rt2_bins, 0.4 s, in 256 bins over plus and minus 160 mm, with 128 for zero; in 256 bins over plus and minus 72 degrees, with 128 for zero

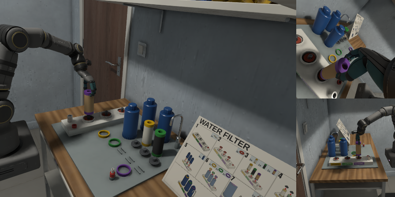R 454 91 206, 0 0 -100, 17 -99 0, 42, tips 12 11 104, 20 66 105, 5 66 105. Base. Camera 66 -805 608, 61 69 -39, 78 -62 12

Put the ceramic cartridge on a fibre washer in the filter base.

0 126 128 110 128 128 128 170 128 128 128 128 128 128 128 128 128 128 128 128
